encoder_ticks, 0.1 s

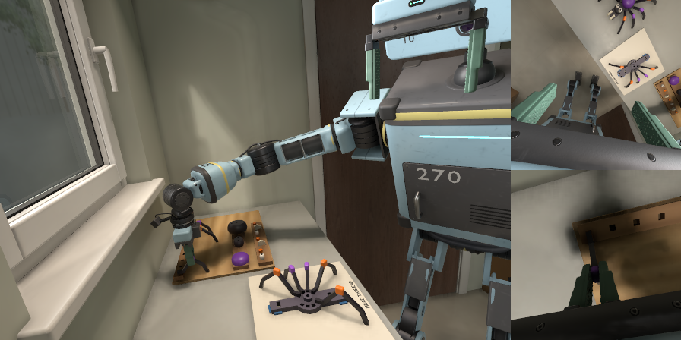R joints 88 61 -65 54 79 -83 32, 525 -610 825, 0 0 -100, -66 -75 0, 11. L joints 148 0 -75 65 -64 116 -104, 431 -33 1272, 0 0 -100, 0 -100 0, 110. Torso joints 418. Base. Camera 888 70 1290, -69 -68 -27, -67 73 -12
3051,2742,1304,2657,2951,1104,2407,11,3730,2048,1200,2790,1317,3362,862,110,418,0,0,2048

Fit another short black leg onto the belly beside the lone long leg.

3064,2754,1310,2679,2948,1082,2422,6,3730,2049,1200,2791,1317,3362,862,110,418,0,0,2048
